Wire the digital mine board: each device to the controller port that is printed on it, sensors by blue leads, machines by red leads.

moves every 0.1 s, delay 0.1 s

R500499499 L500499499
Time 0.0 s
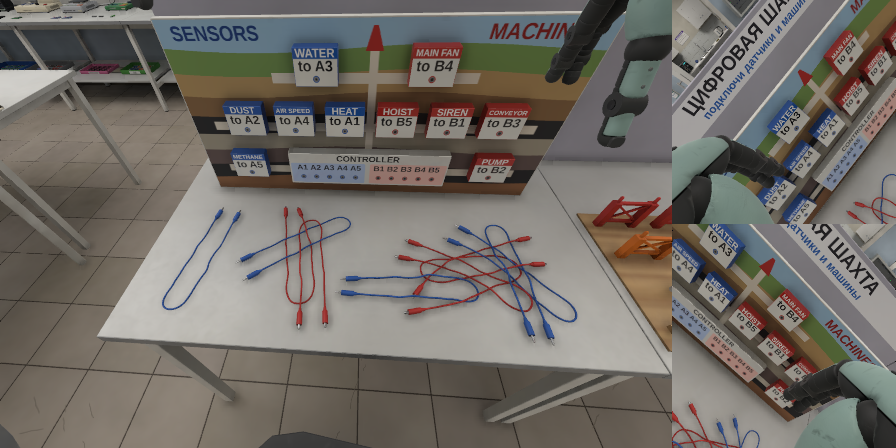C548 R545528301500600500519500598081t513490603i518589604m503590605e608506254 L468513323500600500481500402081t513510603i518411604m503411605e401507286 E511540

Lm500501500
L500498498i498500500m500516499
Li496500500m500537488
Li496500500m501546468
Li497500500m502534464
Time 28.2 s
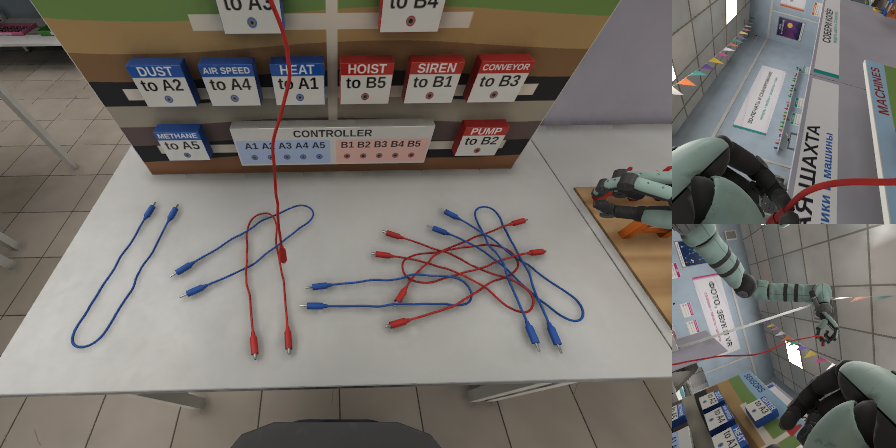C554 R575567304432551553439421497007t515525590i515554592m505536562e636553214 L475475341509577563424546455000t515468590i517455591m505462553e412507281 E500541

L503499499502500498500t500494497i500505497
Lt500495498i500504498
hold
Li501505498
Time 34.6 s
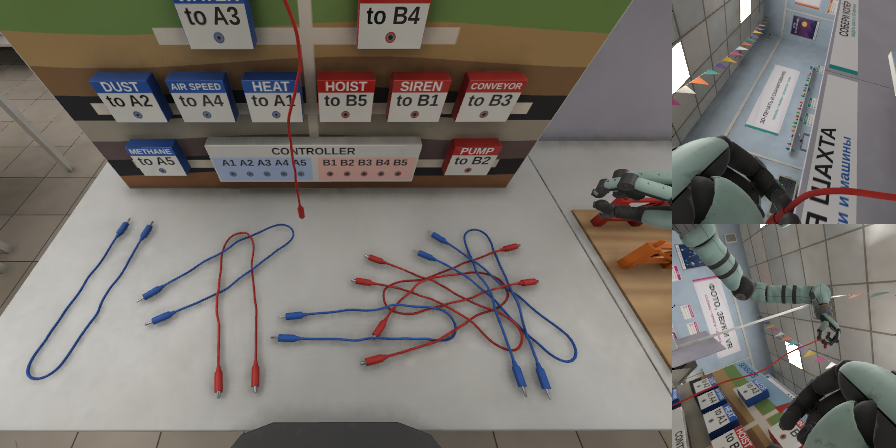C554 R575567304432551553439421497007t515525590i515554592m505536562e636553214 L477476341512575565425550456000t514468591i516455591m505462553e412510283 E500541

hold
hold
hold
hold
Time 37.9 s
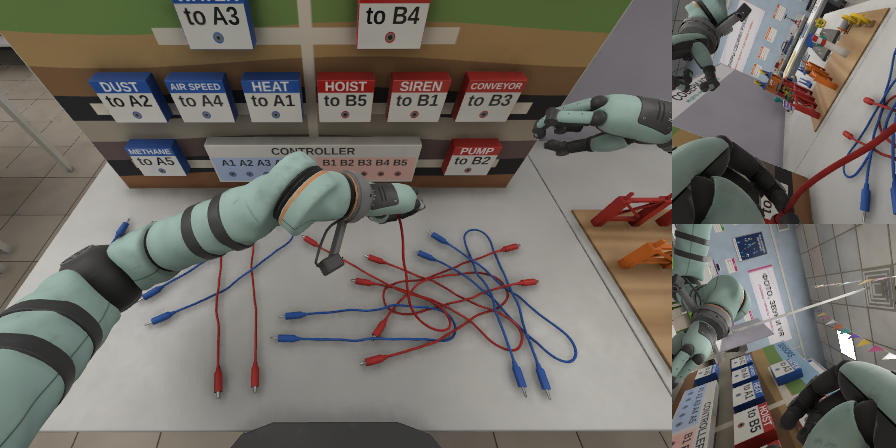C554 R564561324446570548420440498007t515525590i515554592m505536562e621513241 L526598322533587537410541487000t514468590i516455591m505462553e424594284 E500541

R496497503499500498500 L498532550502501488500t501492496i501507496
R497498503500500498500 L498526551502500492500t501491495i501508495
R498497503500500498500 L499518542501500496500t502490495i502509495
R497496502 L498511530t502489494i502510494
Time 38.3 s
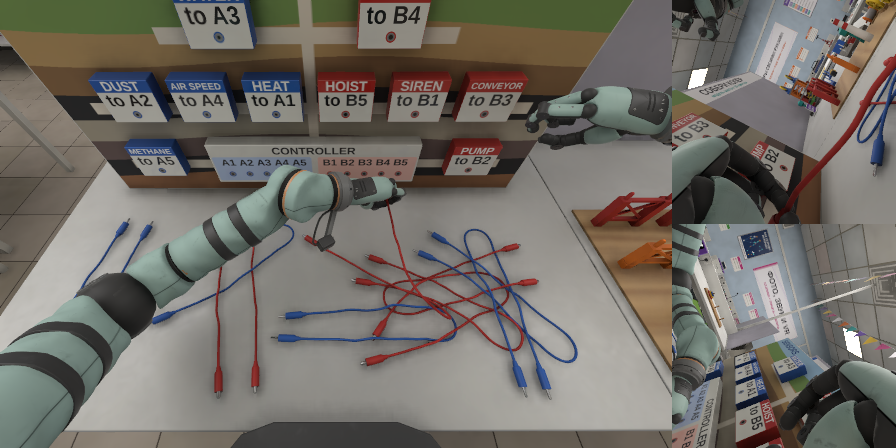C554 R563560326448571547418442498007t515525590i515554592m505536562e619512243 L526610341545581538415552489000t515468590i517455591m505462553e426598281 E500541

L498504515t501488494i501511494
L498500504
R499498498 L499498500t502490495i502509495
Lt501494497i501506497
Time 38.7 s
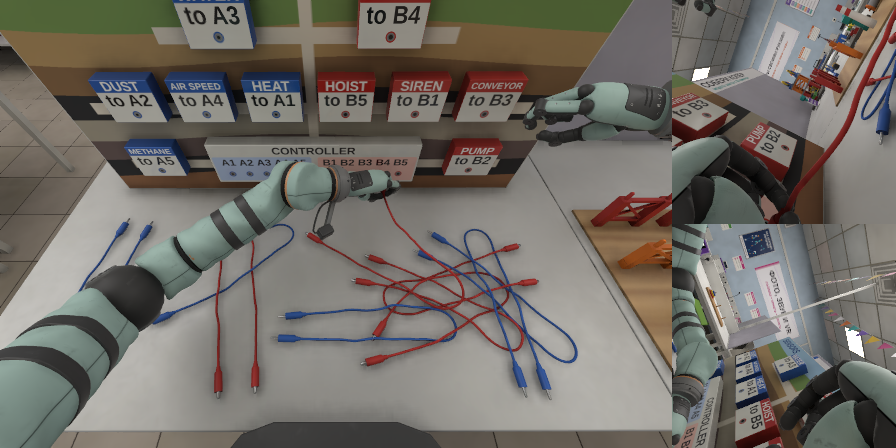C554 R562560326449572547418443498007t515525590i515554592m505536562e618511244 L525613347545581538416552489000t515468590i516455591m505462553e429596284 E500541

Lt501495497i501505497
hold
L500497498t501494497
R498497498
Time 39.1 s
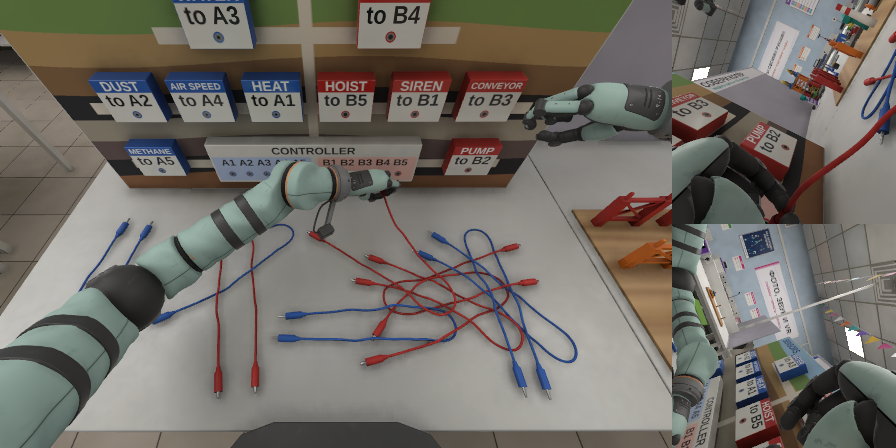C554 R562560326449572547418443498007t515525590i515554592m505536562e618511244 L525612347545581538415552489000t514469590i516455591m505462553e429596284 E500541

L500498499
hold
L500498499500500499500
hold
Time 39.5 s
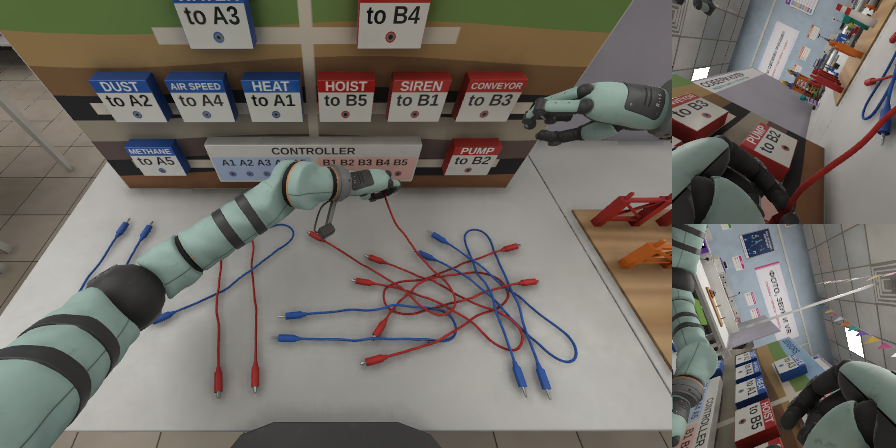C554 R562560326449572547418443498007t515525590i515554592m505536562e618511244 L526612347545581538416552489000t514469590i516455591m505462553e429596284 E500541

L499498500
L500499504
L500499505
L500498502
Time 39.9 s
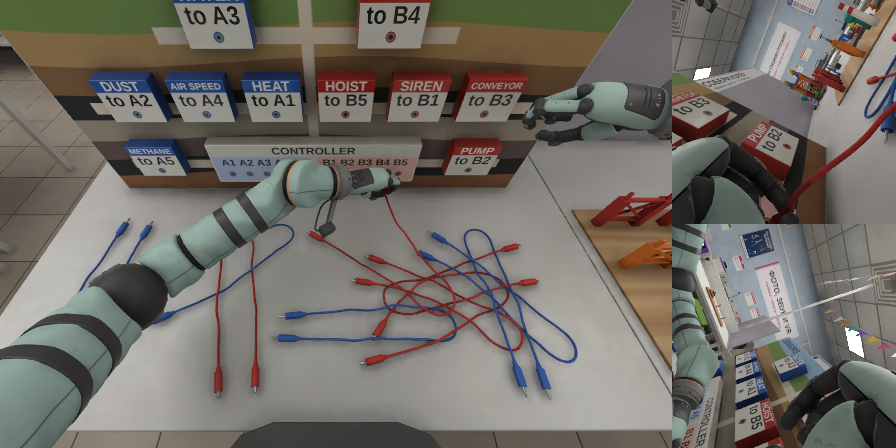C554 R562560326449572547418443498007t515525590i515554592m505536562e618511244 L526613349545581538416553489000t514469590i516455591m505462553e430596284 E500541

hold
L499498499
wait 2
L499499500
L499499502
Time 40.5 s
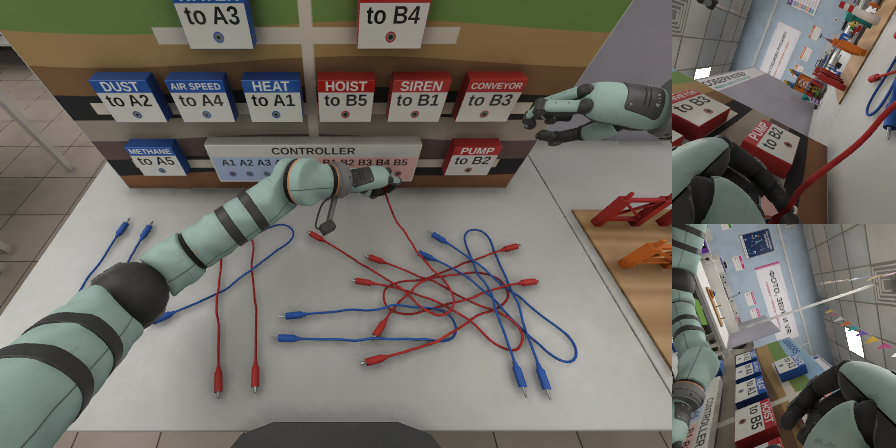C554 R562560326449572547418443498007t515525590i515554592m505536562e618511244 L526613349546581538416553489000t514469590i516455591m505462553e431595284 E500541

L499498503
L498498503
L497498505
L496497507
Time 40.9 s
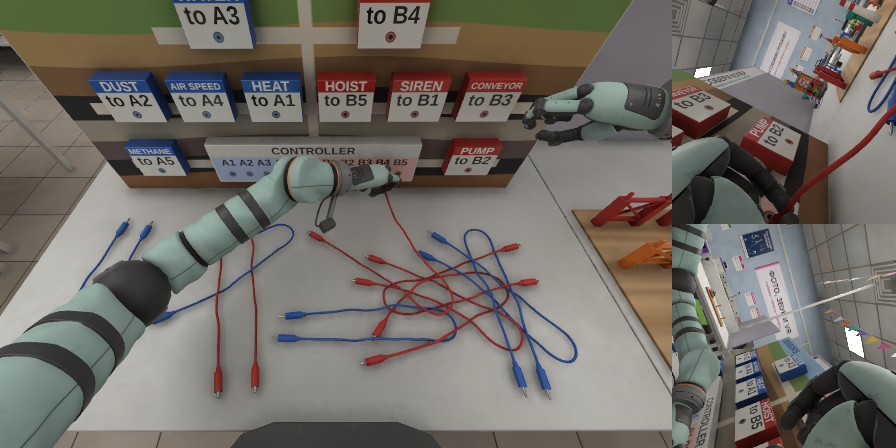C554 R562560326449572547418443498007t515525590i515554592m505536562e618511244 L526613351546581538416553489000t514469590i516455591m505462553e431595285 E500541

L497497508t501493497i501506497
L498498509t501492497i501507497
L498499507t501490496i501508496
Lt501489495
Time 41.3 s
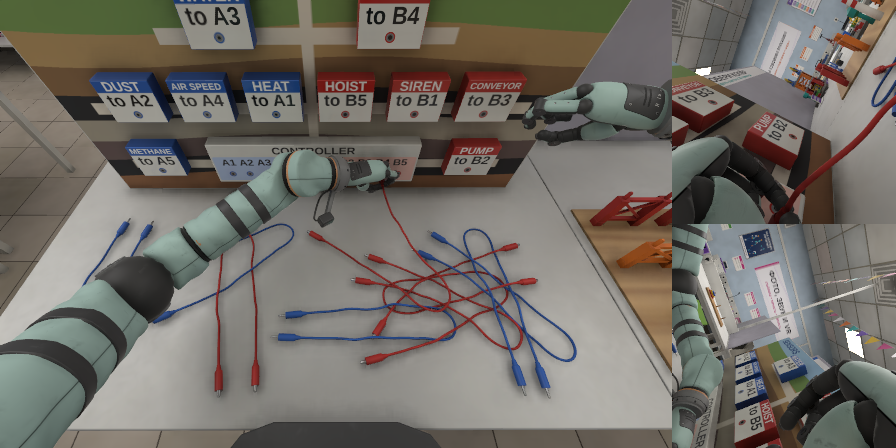C554 R562560327449572547418443498007t515525590i515554592m505536562e617511245 L525613354546581538416553489000t515469590i516456591m505462553e433594287 E500541

L498499504t501488494i501509494
Li497509495
hold
Li501510494
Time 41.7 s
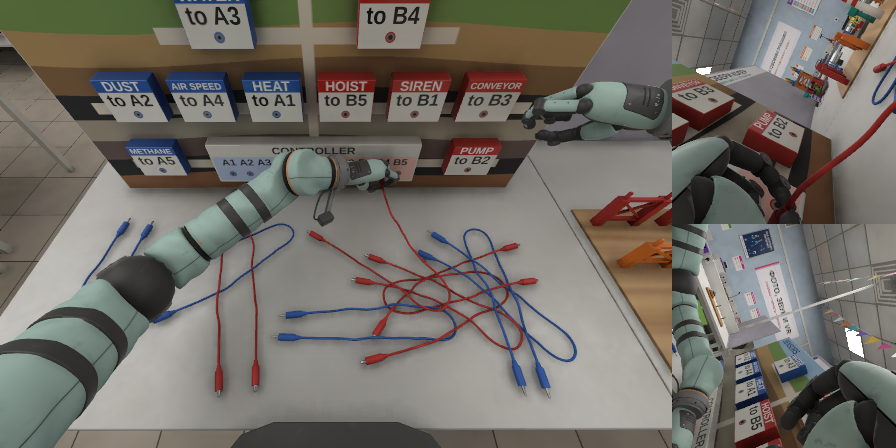C554 R562560327449572547418443498007t515525590i515554592m505536562e617511245 L525613354546581538416553489000t515468590i517456591m505462553e433594287 E500541

hold
hold
R499499500 L498498506
L498498507
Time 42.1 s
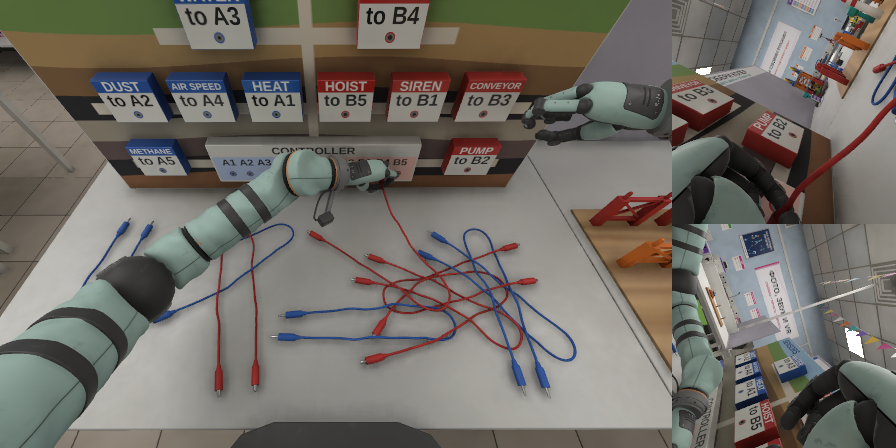C554 R562560327449572547418443498007t515525590i515554592m505536562e617511245 L525613354546580538416553489000t515468589i516456590m505462553e433594287 E500541

L498498507
L498498506
L498498500
L498498496
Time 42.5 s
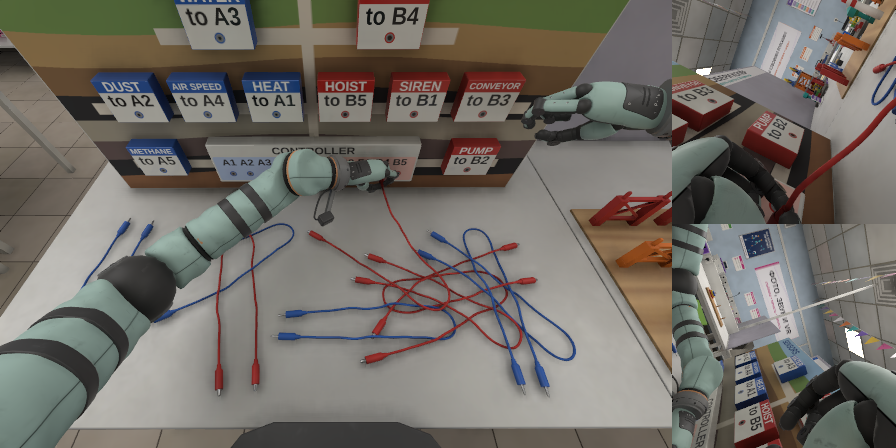C554 R562560327449572547418443498007t515525590i515554592m505536562e617511245 L525613355546580538416553489000t515468589i516457590m505462553e433594287 E500541

L499498496
hold
Li502510495
Lt501492497i501507497
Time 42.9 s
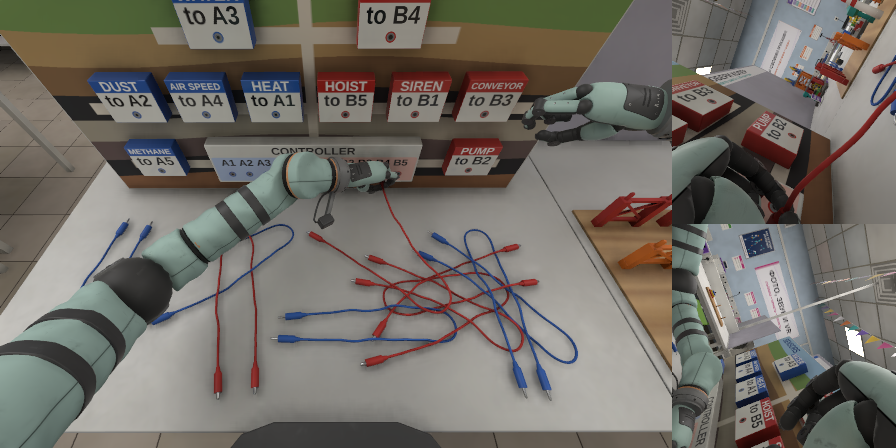C554 R562560326449572547418443498007t515525590i515554592m505536562e617511244 L525613352545580538416553489000t515468590i516456591m505462553e432594285 E500541

Lt501495498i501504498
hold
L499498498i501505497
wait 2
Lt501494497
Lt501498498i500501498m500500502
Lt501503500i500495500m500501503
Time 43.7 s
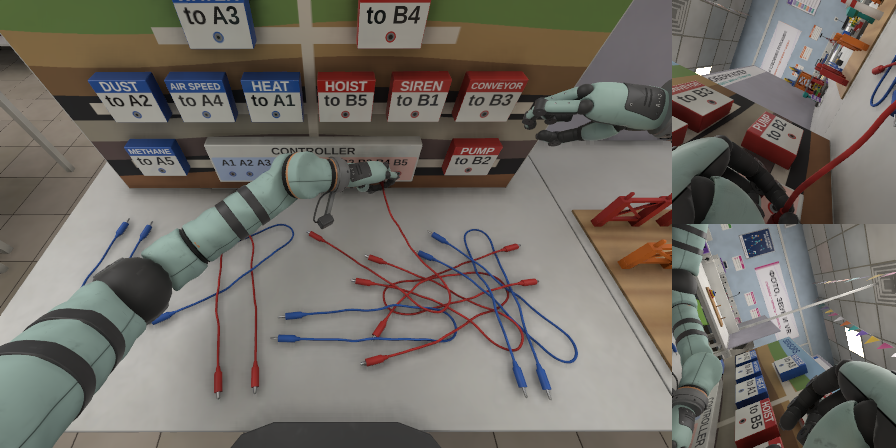C554 R562560326449572547418443498007t515525590i515554592m505536562e618511243 L525613352545581538416553489000t514468590i516455592m505462553e432594285 E500541

Lt501506500i499492500m500501508
Lt500506500i499492500
Li499496500m500500505
Lt500502501
